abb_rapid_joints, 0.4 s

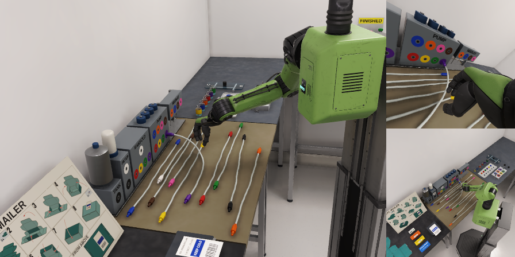R joints -21 49 114 -82 94, 360 -471 931, 11 -10 -99, 34 -93 13, 26, tips 15 26 124, 24 67 125, 7 68 125, -10 40 66. Torso joints 829. Base. Camera 592 1037 1720, -12 -89 -43, -99 16 -6
MoveAbsJ [-21.5,49.2,114.1,-82.0,94.2], vmax, fine, tool0;
g_MoveTo 26.3;
Set_thumb [15.4,26.1,124.2];
Set_index [23.7,67.2,124.8];
Set_middle [6.6,67.7,125.1];
Set_ring [-10.0,40.1,65.9];
Set_torso [828.5];
Set_base [0.0,0.0,0.0];

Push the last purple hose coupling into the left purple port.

MoveAbsJ [-21.3,49.0,114.2,-82.2,94.0], vmax, fine, tool0;
g_MoveTo 26.6;
Set_thumb [15.2,26.2,124.2];
Set_index [23.7,67.1,124.8];
Set_middle [6.9,68.2,125.1];
Set_ring [-10.0,40.7,65.5];
Set_base [-14.3,-0.4,3.6];
